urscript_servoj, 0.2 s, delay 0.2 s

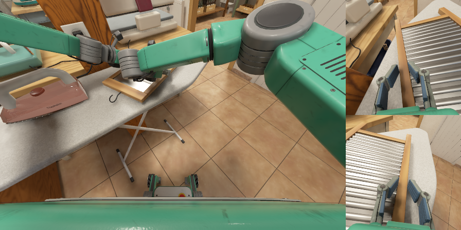R joints 97 -11 71 76 53 98 118, 598 39 167, 71 -41 -58, -50 -87 1, 23. L joints 117 34 39 95 29 12 92, 694 212 166, 71 -40 -57, -49 -87 0, 23. Torso joints 263. Base. Head 0 55. Camera 118 4 496, 57 0 -82, 0 -100 0
servoj([1.6973, -0.1844, 1.2454, 1.3251, 0.9196, 1.7081, 2.0523]) # right
rq_move(205) # right
servoj([2.0419, 0.5867, 0.6822, 1.6658, 0.5081, 0.2140, 1.6116]) # left
rq_move(205) # left
set_torso([0.263])
set_base([0.000, 0.000, 0.0000])
set_head([0.0012, 0.9594])

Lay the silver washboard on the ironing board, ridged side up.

servoj([1.6939, -0.1885, 1.2439, 1.3238, 0.9180, 1.7078, 2.0538]) # right
rq_move(255) # right
servoj([2.0313, 0.5895, 0.6925, 1.6654, 0.5022, 0.2235, 1.6127]) # left
rq_move(254) # left
set_base([0.000, 0.000, -0.0002])
